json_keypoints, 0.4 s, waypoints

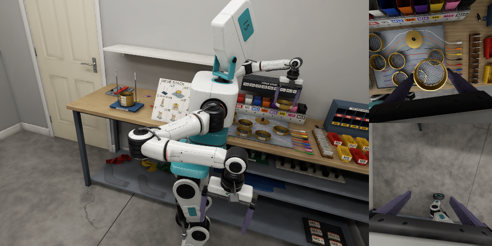R 130 -522 113, 0 0 -100, -99 13 0, 128. L 493 387 229, 0 0 -100, 100 -8 0, 105. Base. Camera 46 -1061 750, -11 88 -46, 98 16 7
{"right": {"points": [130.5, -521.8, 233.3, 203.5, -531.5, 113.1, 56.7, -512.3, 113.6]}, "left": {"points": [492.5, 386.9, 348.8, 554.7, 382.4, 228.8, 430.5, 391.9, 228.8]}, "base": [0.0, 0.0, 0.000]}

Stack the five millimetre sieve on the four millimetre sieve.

{"left": {"points": [463.7, 281.3, 363.1, 513.4, 255.3, 242.9, 413.6, 308.1, 243.3]}}
